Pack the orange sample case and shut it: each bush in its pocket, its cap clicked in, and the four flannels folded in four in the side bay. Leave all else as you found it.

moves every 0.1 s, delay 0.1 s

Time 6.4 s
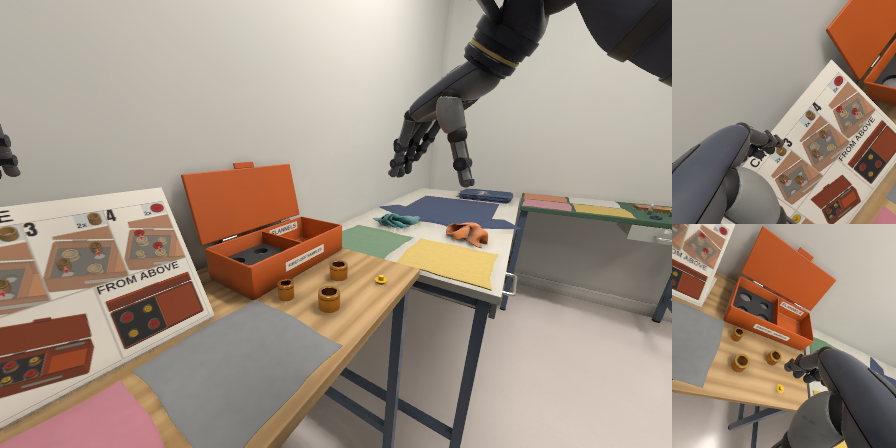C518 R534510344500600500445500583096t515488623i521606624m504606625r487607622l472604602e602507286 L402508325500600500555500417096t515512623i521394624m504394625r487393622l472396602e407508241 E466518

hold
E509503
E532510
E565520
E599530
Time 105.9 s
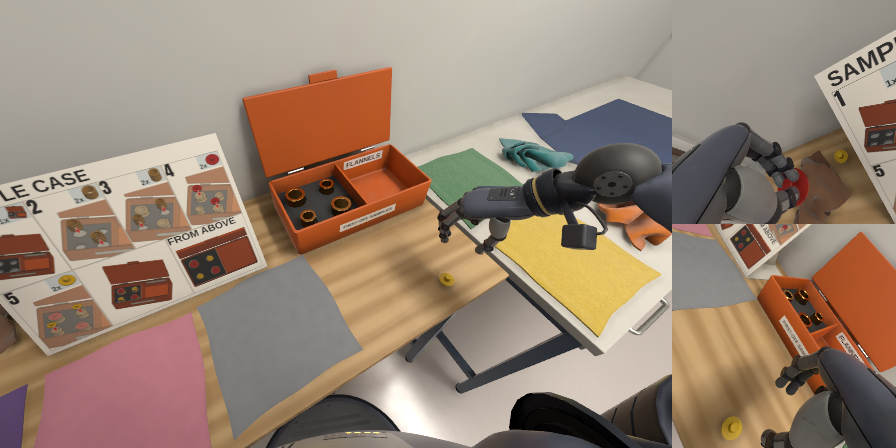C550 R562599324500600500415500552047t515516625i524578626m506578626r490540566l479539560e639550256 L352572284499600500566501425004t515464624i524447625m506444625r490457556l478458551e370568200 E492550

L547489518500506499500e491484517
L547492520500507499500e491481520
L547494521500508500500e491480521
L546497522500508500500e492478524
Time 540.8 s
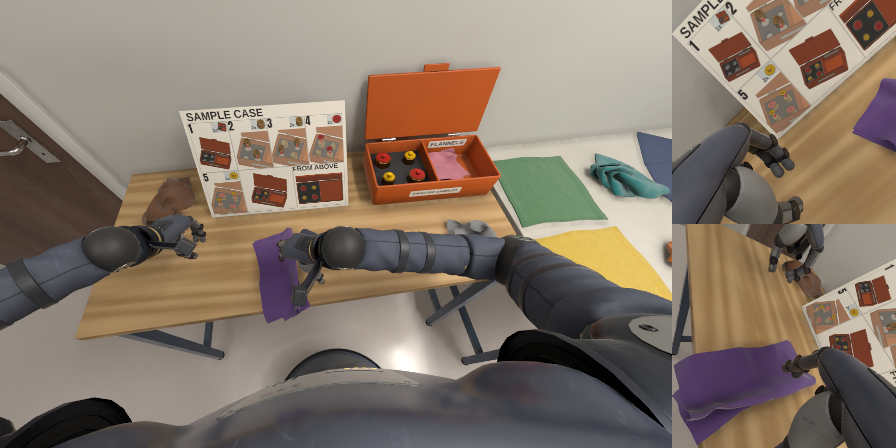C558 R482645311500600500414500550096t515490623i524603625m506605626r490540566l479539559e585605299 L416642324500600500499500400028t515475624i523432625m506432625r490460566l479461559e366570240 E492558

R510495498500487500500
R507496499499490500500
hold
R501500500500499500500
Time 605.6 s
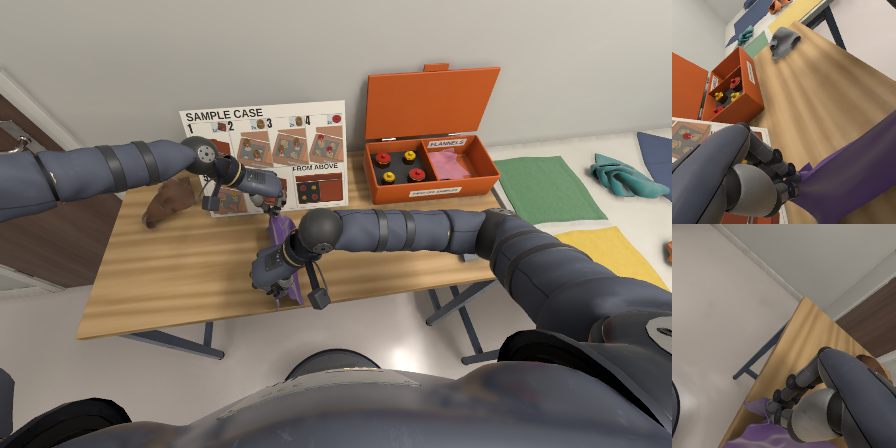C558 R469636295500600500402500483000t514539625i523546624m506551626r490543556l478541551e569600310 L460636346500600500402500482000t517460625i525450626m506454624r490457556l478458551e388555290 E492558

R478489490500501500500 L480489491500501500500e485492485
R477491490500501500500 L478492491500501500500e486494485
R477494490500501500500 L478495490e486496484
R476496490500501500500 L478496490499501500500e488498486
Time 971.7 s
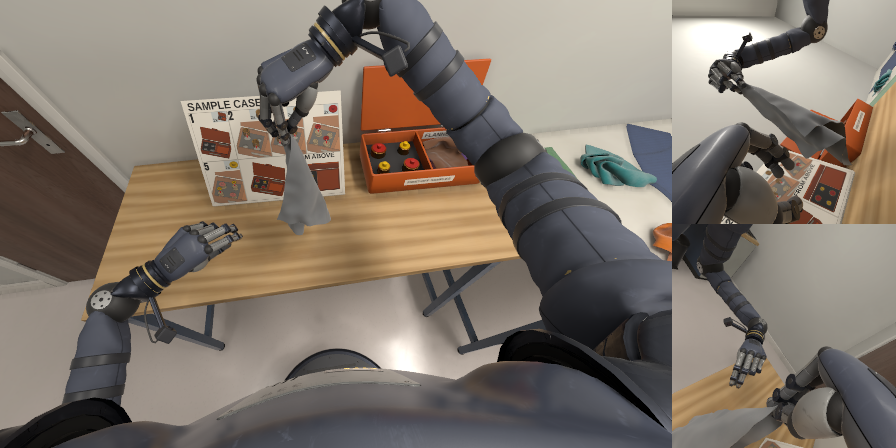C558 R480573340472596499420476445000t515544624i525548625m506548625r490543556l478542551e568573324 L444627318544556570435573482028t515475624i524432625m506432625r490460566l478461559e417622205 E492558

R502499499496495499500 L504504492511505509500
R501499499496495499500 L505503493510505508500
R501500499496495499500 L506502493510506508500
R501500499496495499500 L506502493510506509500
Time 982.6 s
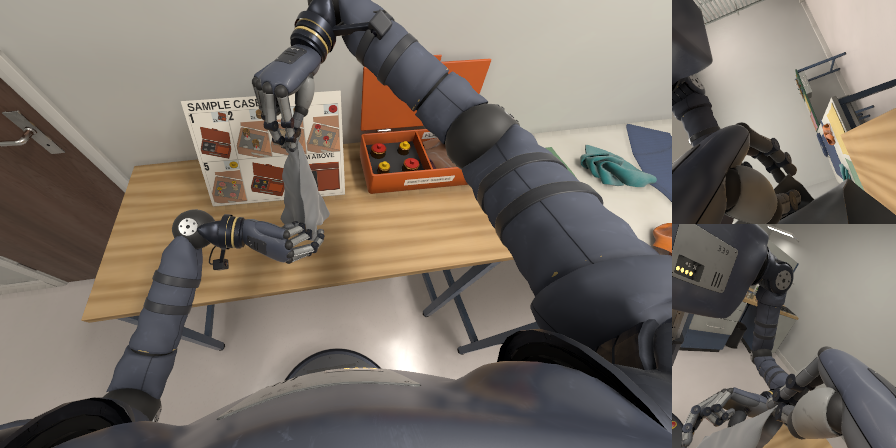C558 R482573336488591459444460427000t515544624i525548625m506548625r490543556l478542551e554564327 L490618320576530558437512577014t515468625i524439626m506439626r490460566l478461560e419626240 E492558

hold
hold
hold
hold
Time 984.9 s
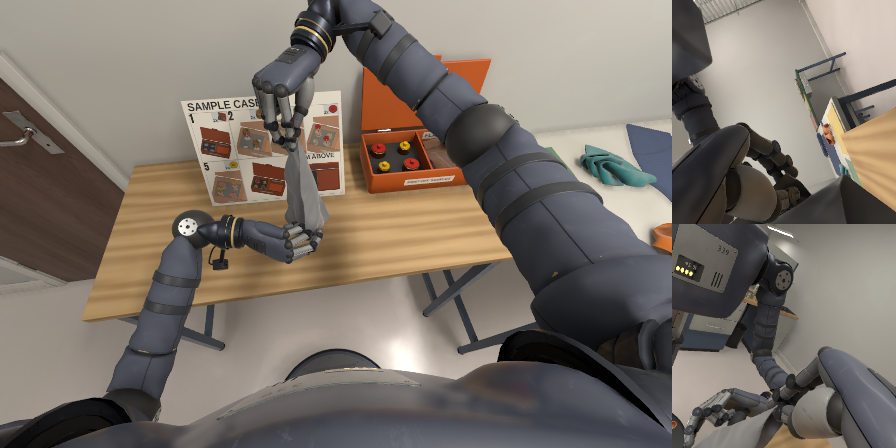C558 R482573336488591459444460427000t515544624i525548625m506548625r490543556l478542551e554564327 L489619320576530558437512577003t515462625i524444626m506444626r490460566l478461560e419626241 E492558

L500499501t500494500i500506500m500506500
Lt500493499i500507498m500507499
L499500500t500492499
Lt501480492i497510496m499510494r500500499l501500499
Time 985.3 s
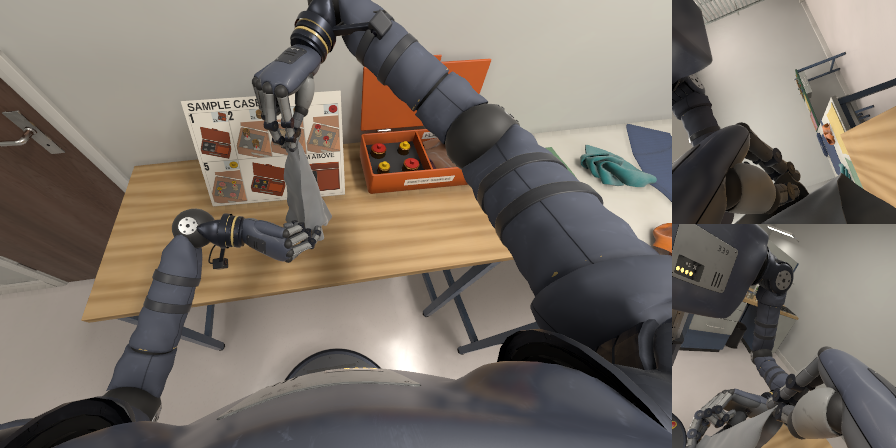C558 R482573336488591459444460427000t515544624i525548625m506548625r490543556l478542551e554564327 L489618320576530558437512577000t515462626i525450625m506448627r490460566l478461560e419626241 E492558

Lt504463483i494515493m498517489r500500497l501500497
Lt507449472i491521489m497524484
Lr500500497
Lr500500497l501500498
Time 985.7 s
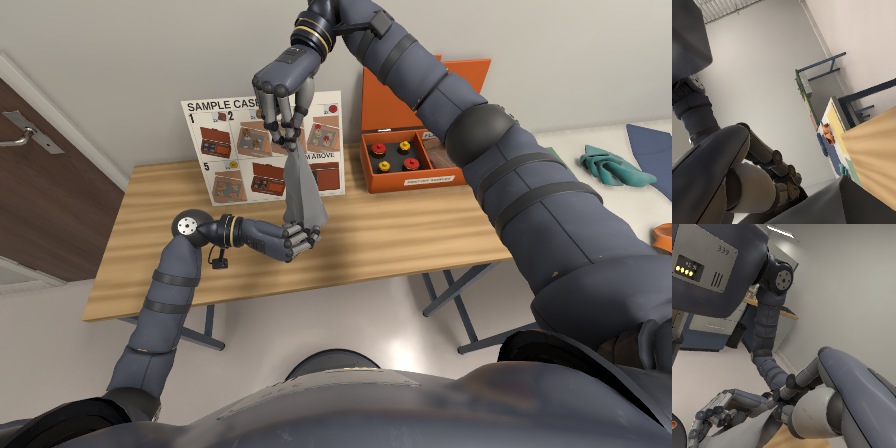C558 R482573336488591459444460427000t515544624i525548625m506548625r490543556l478542551e554564327 L489618320576530558437512577000t516459626i525452625m506452625r490460563l479461557e419626241 E492558

Ll501499498
Lm497519487r500500497l500500498
Lr500500497l500500498
Ll500500498
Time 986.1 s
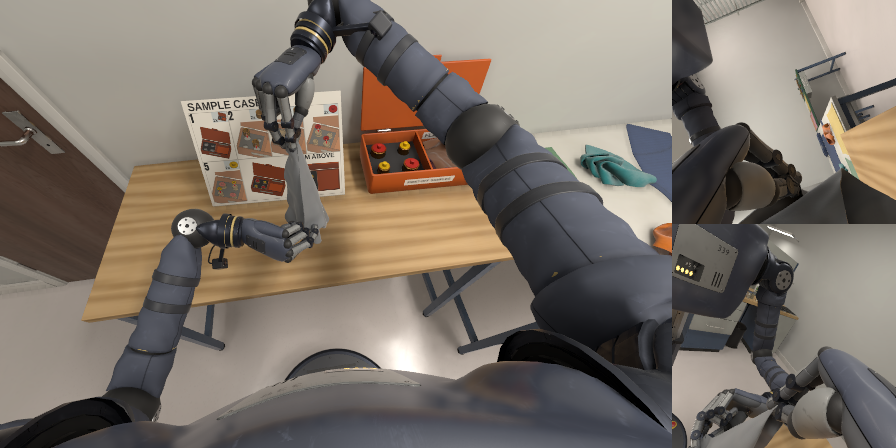C558 R482573336488591459444460427000t515544624i525548625m506548625r490543556l478542551e555564327 L489618320576530558437512577000t517458626i526451625m506454625r490460560l479460555e419626241 E492558

Lr500499497l500499498
R501500501e503495501 L502500499499499501500l500499498
R503501503501502499500e508494501 L505499498496498502500
R506501506502504499500e512493501 L507497496493496503500r499499499l500499499
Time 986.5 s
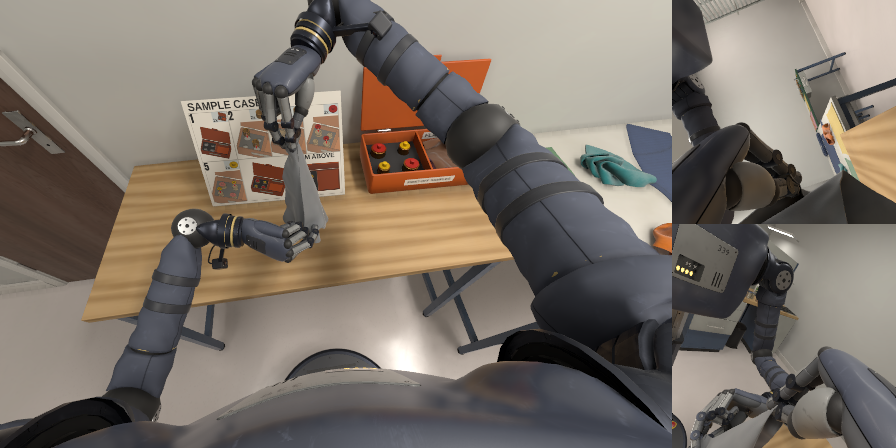C558 R483573336488591460444460428000t515544624i525548625m506548625r490543556l478542551e556563327 L490618320575531558436512576000t517458626i526451625m506454625r491459557l479460552e419626241 E492558

R509503508503506498500e516492501 L510496495491494504500
R510503509503507497500 L512496494490493505500r499498499l500499499
R511504509503508497500 L513496493489492505500
R510505509503508497500 L512495493489492505500
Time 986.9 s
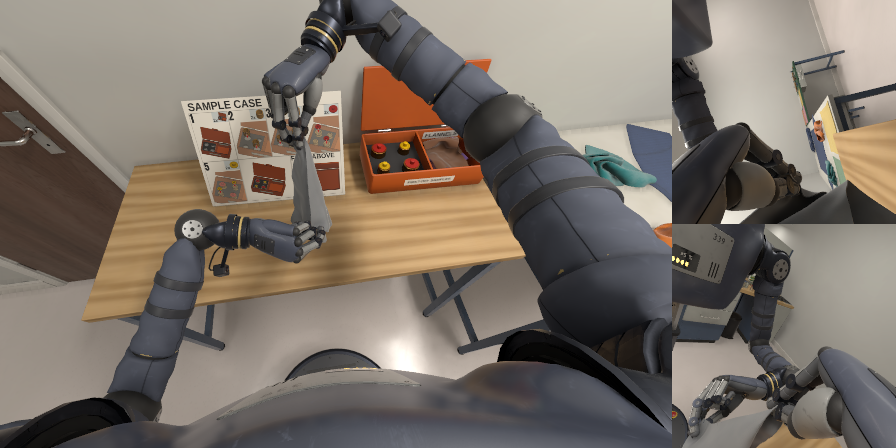C558 R486574340487593464436465431000t515544624i525548625m506548625r490543556l478542551e562561328 L493617318567544559429517568000t517458626i526451625m506454625r490458556l478459551e420626240 E492558

R510505510503508497500 L512495494489492505500
R510505510504507498500 L512494495489492505500
R512506511504507497500 L512494494488493505500
R501499500500499500500 L499501500501501499500
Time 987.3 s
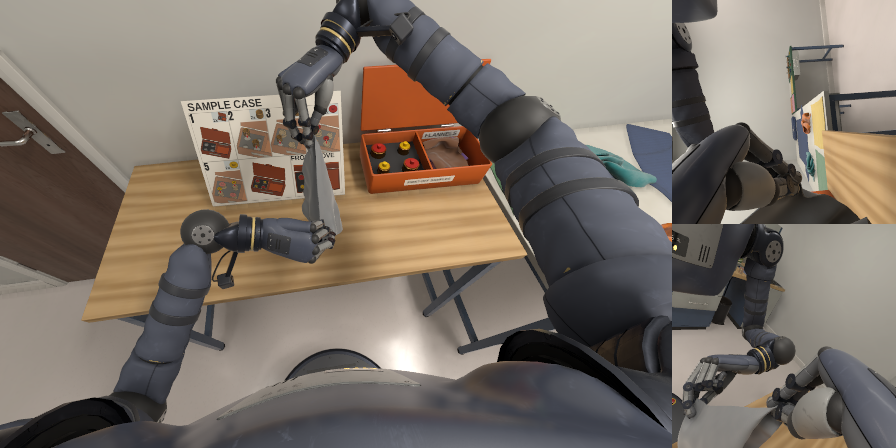C558 R488577342487594469429469436000t515544624i525548625m506548625r490543556l478542551e566561327 L498616315556558558420522556000t517457626i526451625m506455625r490457556l478458551e422627242 E492558

L493503503
Lm497518487
hold
R504498502
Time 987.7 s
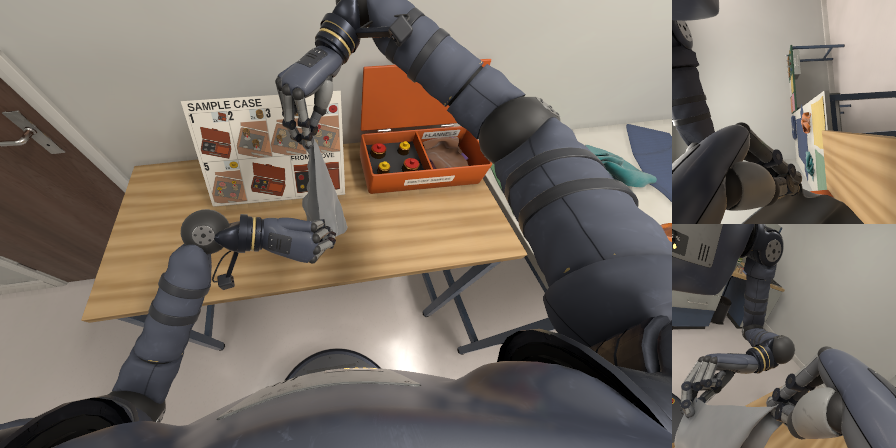C558 R489577342487594469430469436000t515544624i525548625m506547625r490543556l478542551e566561327 L497616316559556559422522558000t517457626i526451625m506455624r490457556l478458551e421627241 E492558

hold
hold
hold
hold
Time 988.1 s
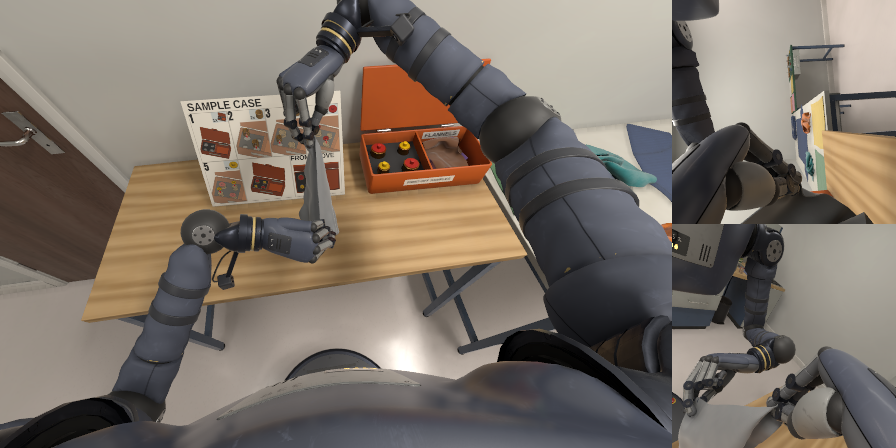C558 R489577343487594469430469436000t515544624i525548625m506547625r490543556l478542551e566562327 L497616316559556559421522558000t517457626i526451625m506455624r490457556l478458551e421627241 E492558

R500499500
hold
hold
R501500500
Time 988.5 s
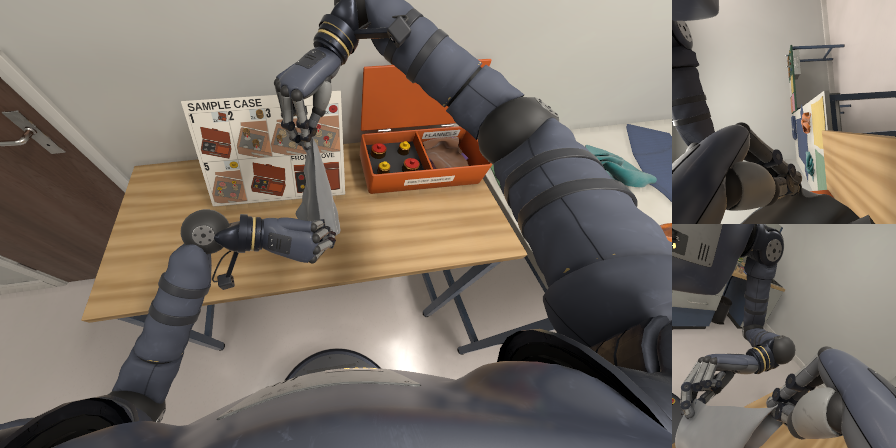C558 R488577342487594469430469436000t515544624i525548625m506547625r490543556l478542551e566562327 L497616316559556559422522558000t517457626i526451625m506455624r490457556l478458551e421627241 E492558

hold
hold
hold
hold
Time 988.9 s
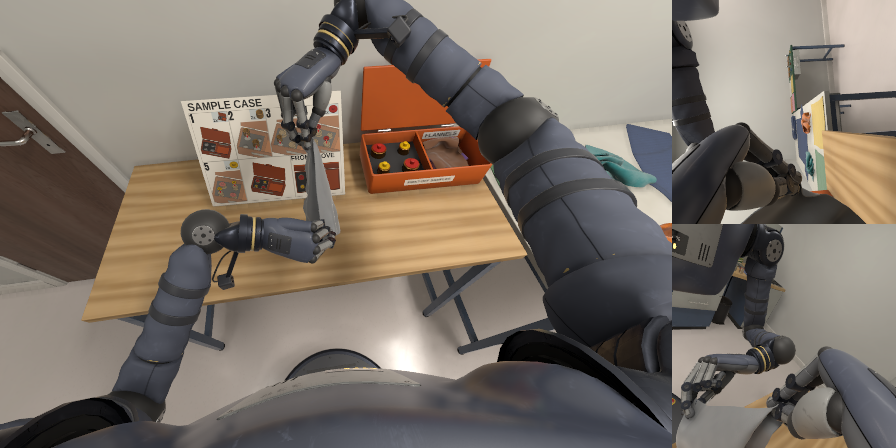C558 R488577342487594469430469436000t515544624i525548625m506547625r490543556l478542551e566562327 L497616316559556559422522558000t517457626i526451625m506455624r490457556l478458551e421627241 E492558

hold
hold
R502499502
R500499500500500500500
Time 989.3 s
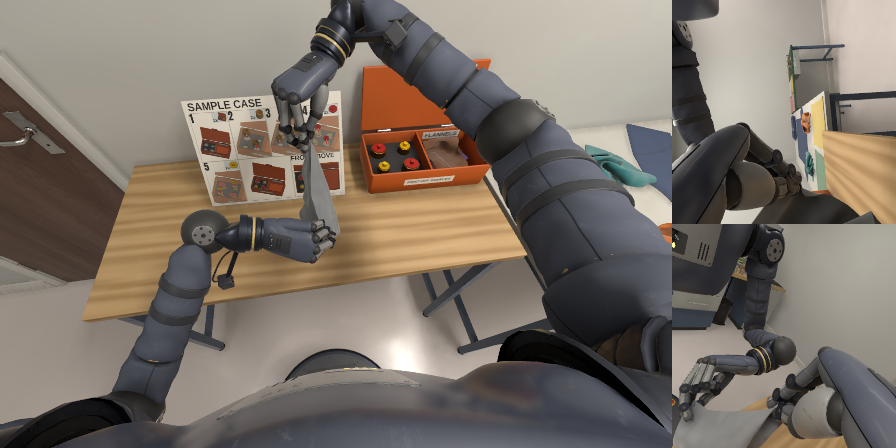C558 R488577342487594469430469436000t515544624i525548625m506547625r490543556l478542551e566562327 L497616316559556559422522558000t517457626i526451625m506455624r490457556l478458551e421627241 E492558

R500500499
hold
R501499500
R500500500
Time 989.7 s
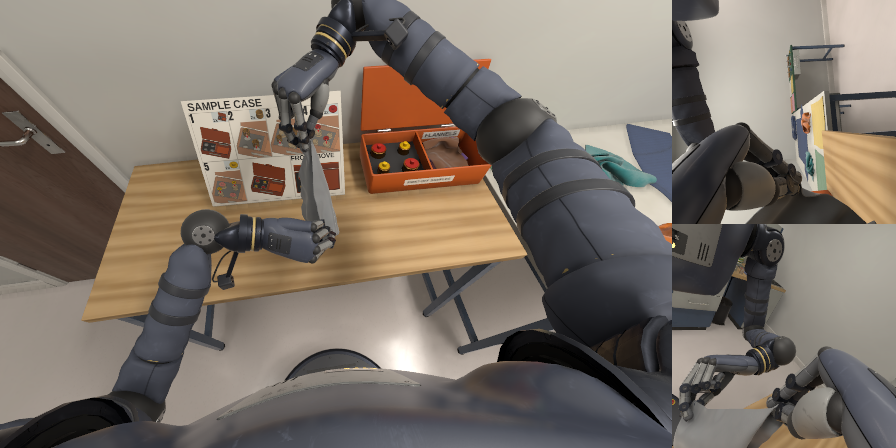C558 R487577341487594469430469436000t515544624i525548625m506547625r490543556l478542551e565562327 L497616316559556559422522558000t517457626i526451625m506455624r490457556l478458551e421627241 E492558

hold
hold
hold
R501499501
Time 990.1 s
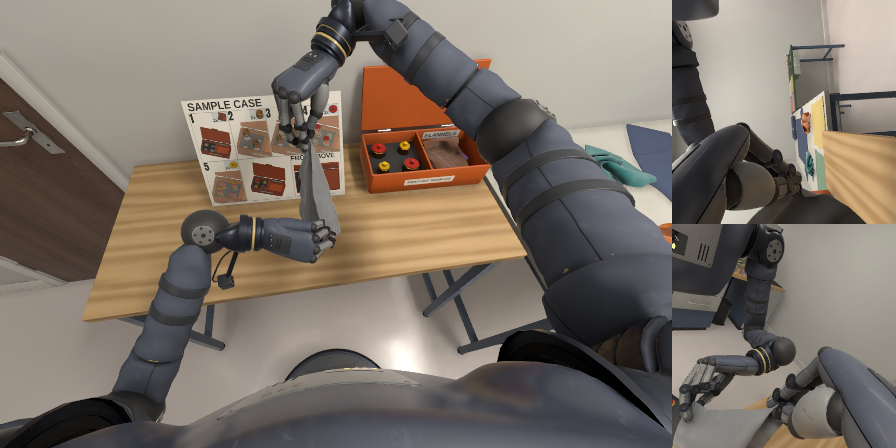C558 R487577341487594468430469435000t515544624i525548625m506547625r490543556l478542551e565562327 L497616316559556559422522558000t517457626i526451625m506455624r490457556l478458551e421627241 E492558

hold
hold
hold
hold
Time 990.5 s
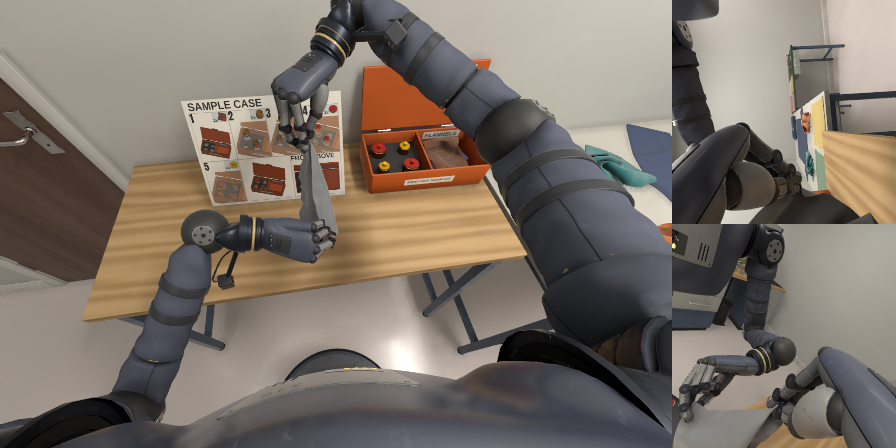C558 R487577341487594468430469436000t515544624i525548625m506547625r490543556l478542551e565562327 L497616316559556559422522558000t517457626i526451625m506455624r490457556l478458551e421627241 E492558

hold
hold
hold
hold
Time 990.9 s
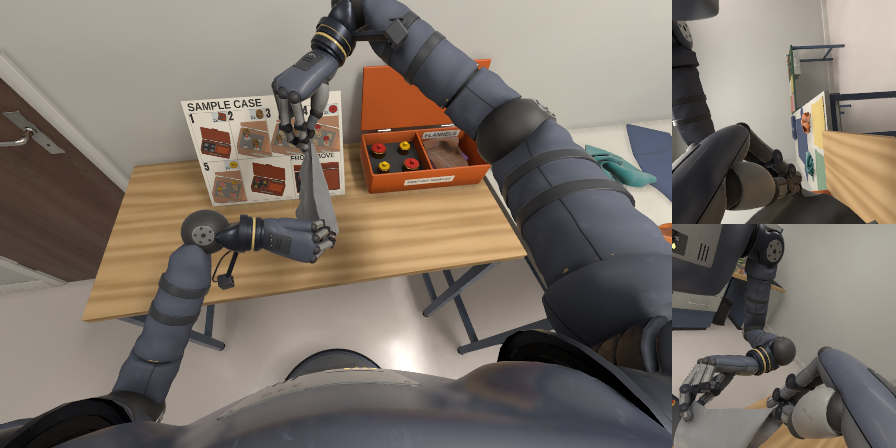C558 R487577341487594468430469436000t515544624i525548625m506547625r490543556l478542551e565562327 L497616316559556559422522558000t517457626i526451625m506455624r490457556l478458551e421627241 E492558

hold
hold
hold
hold
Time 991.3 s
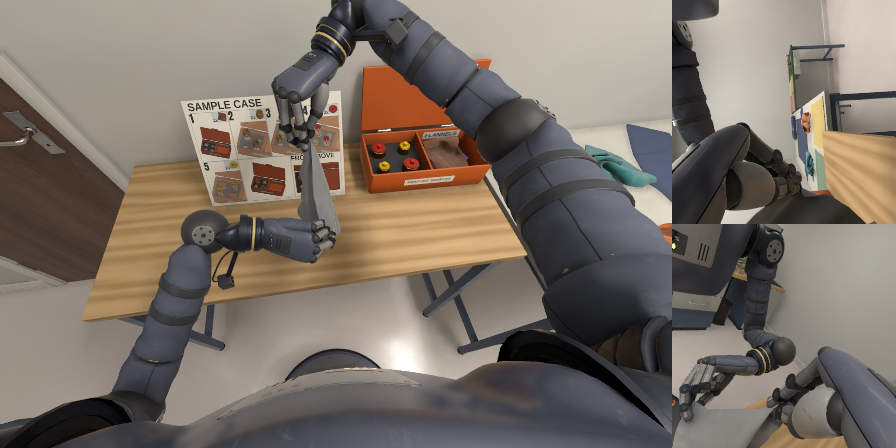C558 R487577341487594468430469436000t515544624i525548625m506547625r490543556l478542551e565562327 L497616316559556559422522558000t517457626i526451625m506455624r490457556l478458551e421627241 E492558

hold
hold
hold
hold
